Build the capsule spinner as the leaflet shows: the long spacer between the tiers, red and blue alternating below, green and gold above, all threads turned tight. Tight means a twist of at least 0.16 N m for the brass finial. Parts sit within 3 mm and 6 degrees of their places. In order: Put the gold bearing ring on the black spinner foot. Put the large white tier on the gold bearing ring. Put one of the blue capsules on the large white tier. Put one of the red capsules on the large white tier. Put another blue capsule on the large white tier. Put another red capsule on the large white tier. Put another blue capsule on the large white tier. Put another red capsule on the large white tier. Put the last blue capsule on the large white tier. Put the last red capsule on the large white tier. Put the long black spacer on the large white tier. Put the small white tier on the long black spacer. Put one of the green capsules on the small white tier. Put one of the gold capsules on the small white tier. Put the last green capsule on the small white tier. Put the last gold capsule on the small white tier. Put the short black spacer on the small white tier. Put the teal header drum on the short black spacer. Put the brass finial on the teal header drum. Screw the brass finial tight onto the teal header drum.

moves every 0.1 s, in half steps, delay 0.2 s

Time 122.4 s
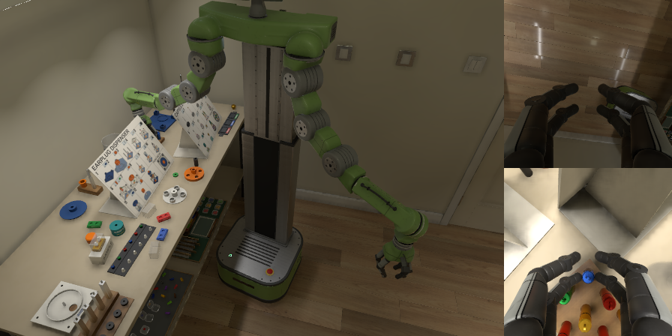C540 R362770629525590464417500444018t518483647i518518647m482517647r482482647e408693611 L620762423500600500401500512028t518522647i518478646m482478646r482522646e578690487

Rt500517492i500475488m500475488r500525488
Rt500510495i500485493m500479490r500521490
Rt500492504i500511505m500500501r500500501
hold
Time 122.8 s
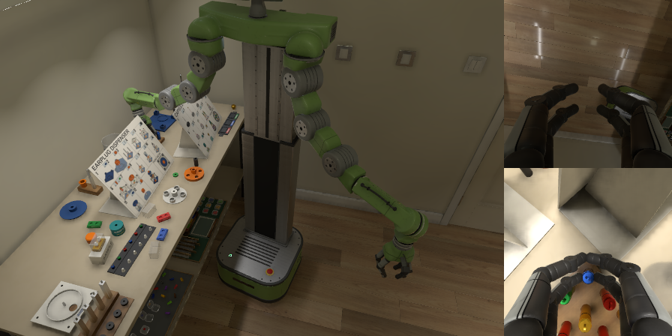C540 R362770629525590464417500444000t518493643i518504641m482515646r482485646e408693611 L620762423500600500401500512028t518522647i518478646m482478646r482522646e578690487

Ri500511505m500500501r500500501
hold
hold
R502496500
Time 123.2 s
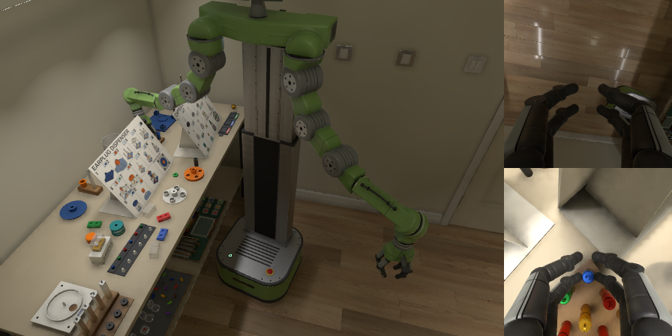C540 R362770629525590464417500444014t518485647i518515647m482517647r482483647e408693611 L620762423500600500401500512028t518522647i518478646m482478646r482522646e578690487

R500490500498500500500m500498499r500503499
R500476500m500497499
R499460504
R494446509m500497499r500503499
R485432515498502500500
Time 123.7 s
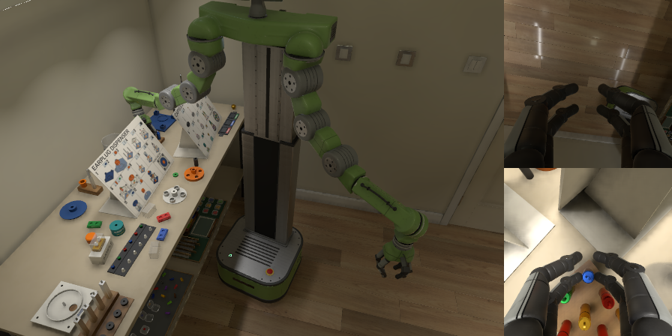C540 R362766629524590464417500444014t518485647i518515647m482517647r482483647e409692611 L620762423500600500401500512028t518522647i518478646m482478646r482522646e578690487

R471424518498506498500r500504499
R460420512500512498500m500496499
R448420496500522500500
R443422478500530500500
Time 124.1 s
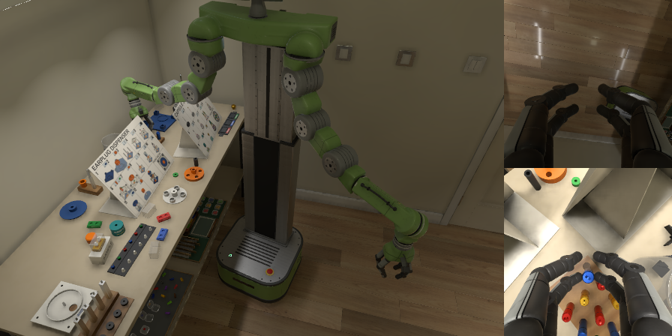C540 R357752631523590463416500446014t518485647i518515647m482517647r482484647e405683614 L620762423500600500401500512028t518522647i518478646m482478646r482522646e578690487

R441422467498534500500m500496498r500504499e479456496
R441422460498536500500
R450430451498538500500m500495498r500505498
R460440439500540500500
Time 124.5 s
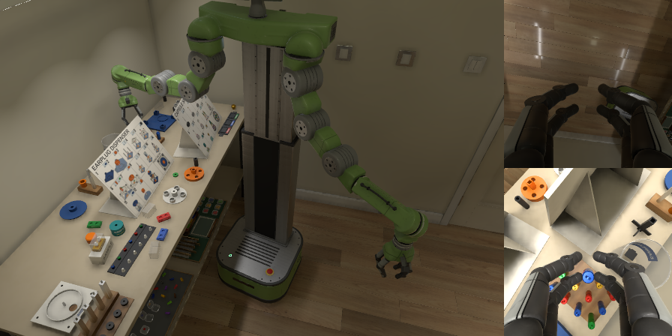C540 R345736626515590459406500465014t518485647i518515647m482516647r482484647e401673613 L620762423500600500401500512028t518522647i518478646m482478646r482522646e578690487

R469450424500538498500
R477456415498538500500r500505498
R481460410498538500500
R481460410498538500500
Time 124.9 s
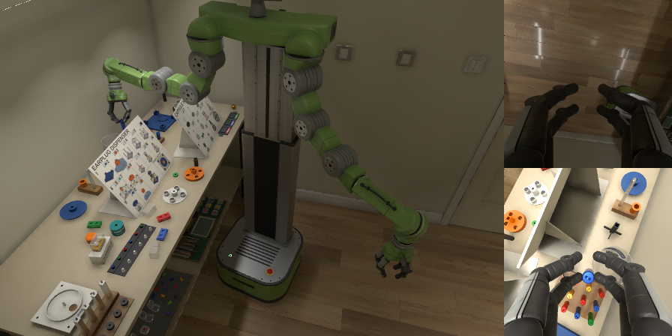C540 R336724613503590457400500493014t518485647i518515647m482516647r482484647e404670605 L620762423500600500401500512028t518522647i518478646m482478646r482522646e578690487

R481458410498538500500
R481460410498538500500m500495499r500506499e524506455
R481460412498536498500e520506457
R479460412498536498500m500494499r500506498
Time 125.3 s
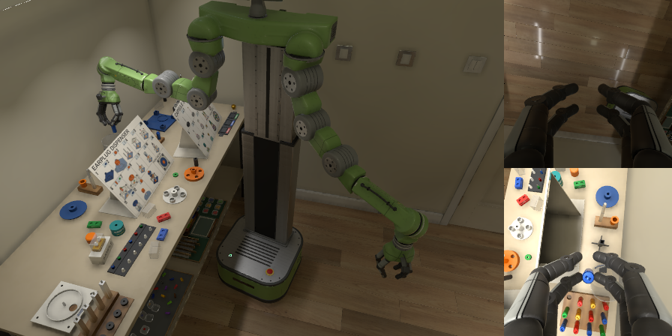C540 R332716593491590458402500520014t518485647i518515647m482516647r482484647e410670594 L620762423500600500401500512028t518522647i518478646m482478646r482522646e578690487

R479460414498536500500m500494498
R482464418498536500500
R486470436498528500500m500493498e508504470 Le500498500
R490478457498518500500e500512480 Le500496500
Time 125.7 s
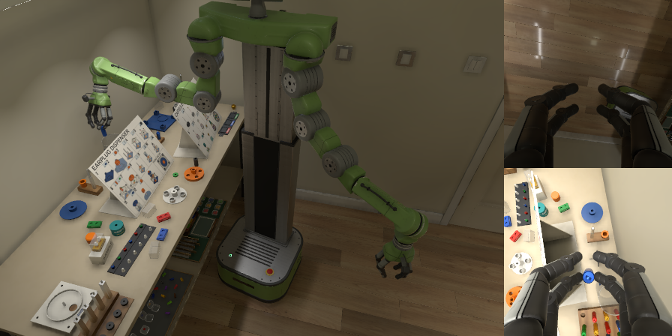C540 R327708575480590461411500545014t518485647i518515647m482516647r482484647e413670586 L620762423500600500401500512028t518522647i518478646m482478646r482522646e578690487

R496490480498510500500m500493498r500506498
R499496496
R500500502500500500500
hold
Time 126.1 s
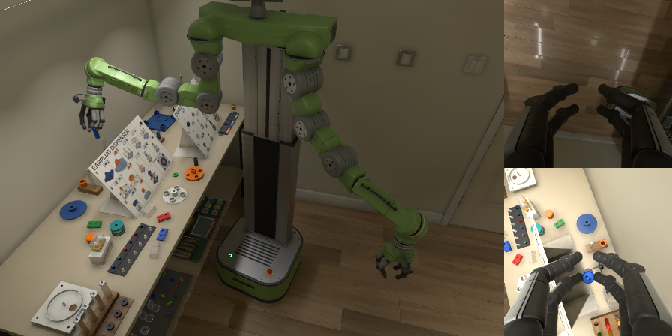C540 R325704567476590463417500556014t518485647i518515647m482516647r482484647e414671583 L620762423500600500401500512028t518522647i518478646m482478646r482522646e578690487

Rm500493497r500507498
hold
B498501492
Rr500507497 B495503479
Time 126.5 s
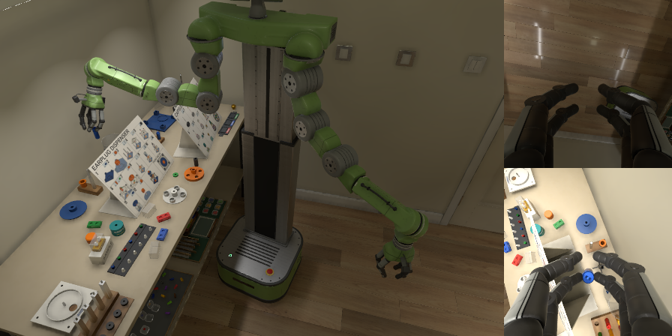C540 R325704567476590463417500556014t518485647i518515647m482516647r482484647e414671583 L620762423500600500401500512028t518522647i518478646m482478646r482522646e578690487

B490506463
B487508449
B484509438
Rr500508498 B483510430
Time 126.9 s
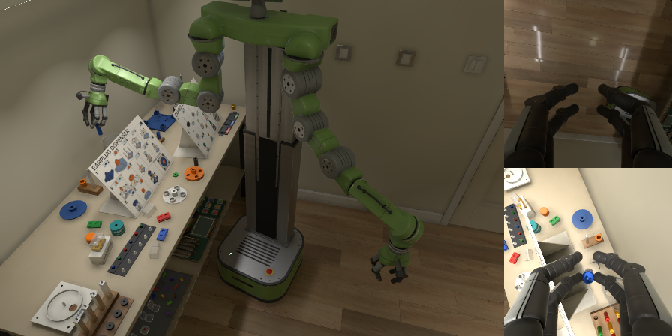C540 R327705581473590465421500562014t518485647i518515647m482516647r482484647e418671595 L611762416500600500402500520028t518522647i518478646m482478646r482522646e573690483

B481512425
R500500500m500492498 B481512424
B482511427
Rr500508497 B484510433
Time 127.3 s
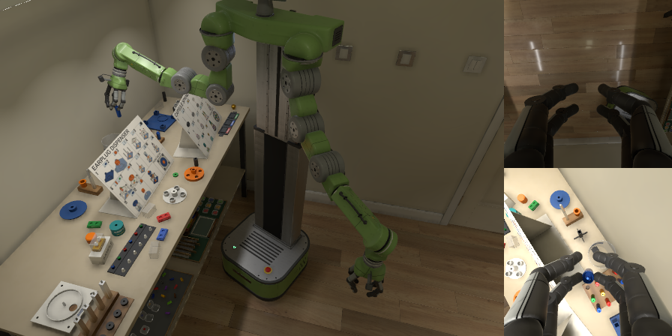C540 R340704623467590471435500576014t518485647i518515647m482516647r482484647e432671618 L584762404500600500408500539028t518522647i518478646m482478646r482522646e560690476

Rm500492497 B486509442
B488507455
B492504470
B496502485
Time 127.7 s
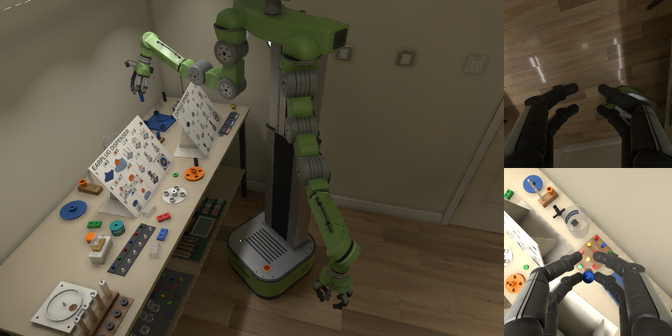C540 R359704657462590478450500587014t518485647i518515647m482516647r482484647e446671634 L558762397500600500417500555028t518522647i518478646m482478646r482522646e548690473

B500499490
B501496483
B502492468
B502488453
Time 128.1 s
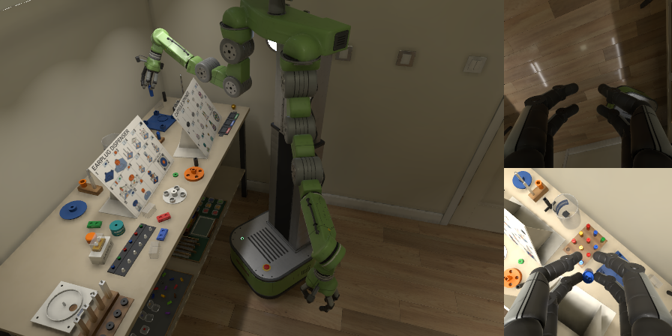C540 R365704666461590480455500589014t518485647i518515647m482516647r482484647e449671638 L551762396500600500420500559028t518522647i518478646m482478646r482522646e544690473

B503485440
Rr500509497 B503483432
B503482426
Rm500491497 B503482424
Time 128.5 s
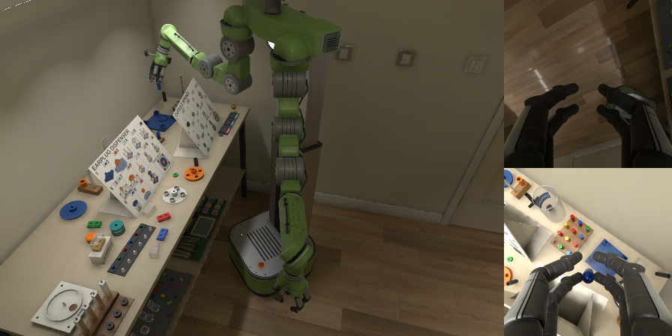C540 R374704692458590486468500595014t518485647i518515647m482516647r482484647e455671655 L520762399500600500429500570028t518522647i518478646m482478646r482522646e522690476

B503482425
B502483431
B502485439
B502488450
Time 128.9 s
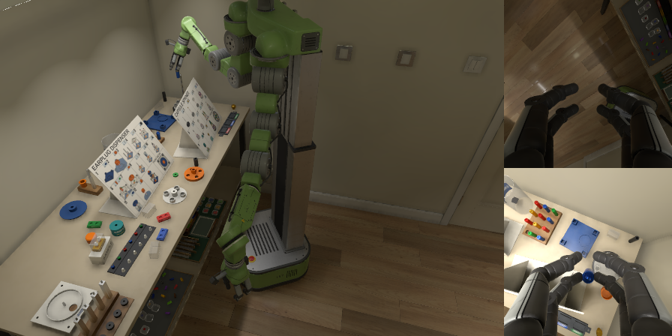C540 R396704729456590495489500599014t518485647i518515647m482516647r482484647e468671674 L476762411500600500446500584028t518522647i518478646m482478646r482522646e495690486

B502491464
Rm500491496r500509496 B501495480
hold
hold
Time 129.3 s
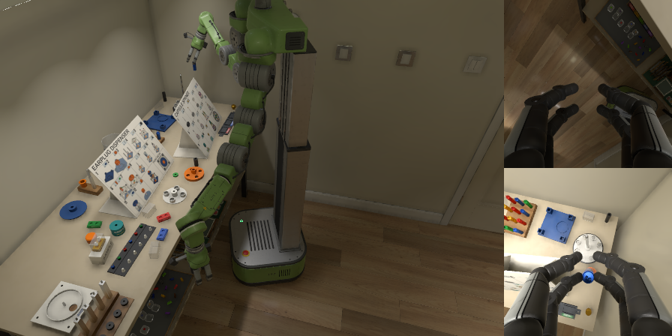C540 R413705749456590500502501600014t518485647i518515647m482516647r482484647e475671684 L451762424500600500457500590028t518522647i518478646m482478646r482522646e482690493

hold
Rm500491497
hold
hold
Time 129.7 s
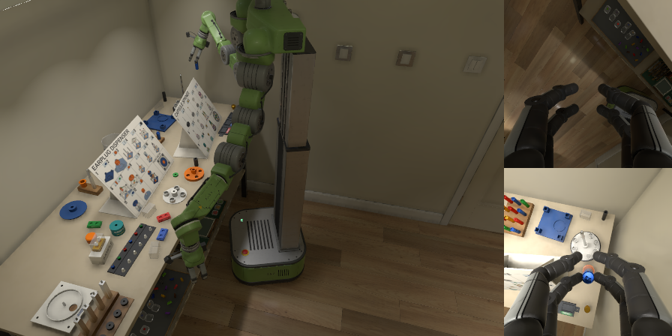C540 R414704749456590501503500600014t518485647i518515647m482516646r482484646e475671684 L450763423500600500457500590028t518522647i518478646m482478646r482522646e482690493

hold
hold
hold
R498516499r500510497
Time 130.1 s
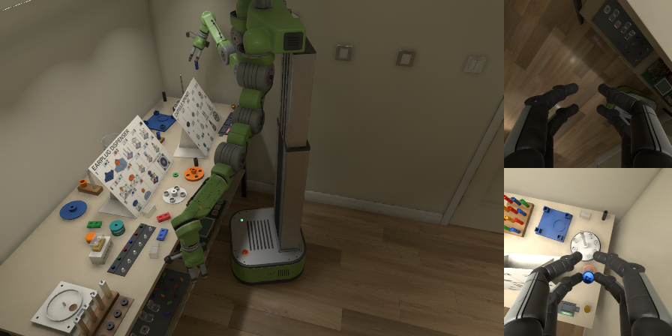C540 R414704749456590501503500600014t518485647i518515647m482516646r482484646e475671684 L450762424500600500457500590028t518522647i518478646m482478646r482522646e482690493

R494538500
R487568501
R481590503m500490498 L502498501
R478602502500502500500
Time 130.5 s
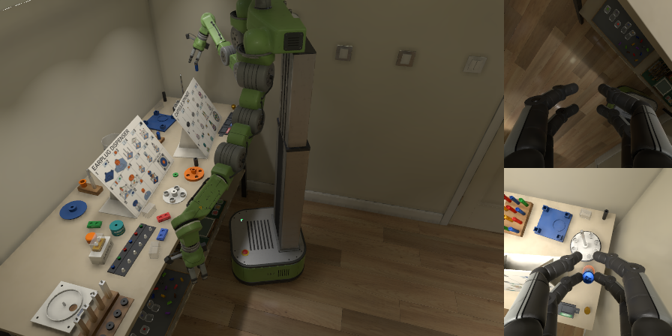C540 R413709749456590501503500600014t518485647i518515647m482516646r482484646e475675683 L450762423500600500457500590028t518522647i518478646m482478646r482522646e482690493

R478604500
R478604500
R478606500m500490496r500510497
R478604502502502501500
